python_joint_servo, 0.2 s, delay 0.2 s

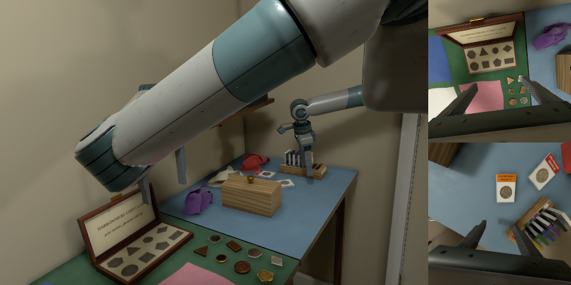R joints 12 56 -34 98 46 -86 -7, 445 -509 78, -5 -17 -98, 56 -82 11, 76. L joints 55 24 -65 92 58 -98 57, 614 122 217, 0 0 -100, 0 -100 0, 128. Torso joints 930. Base. Camera 8 659 589, 59 -75 -30, -80 -60 -8
right.servo_j([0.215, 0.972, -0.600, 1.713, 0.797, -1.494, -0.115])
right.gripper.move(0.076)
left.servo_j([0.955, 0.427, -1.128, 1.597, 1.012, -1.718, 1.000])
left.gripper.move(0.128)
torso.move(0.930)
base.move(0.000, 0.000, 0.000)

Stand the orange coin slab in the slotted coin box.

right.servo_j([0.450, 0.768, -0.779, 1.453, 0.722, -1.746, -0.255])
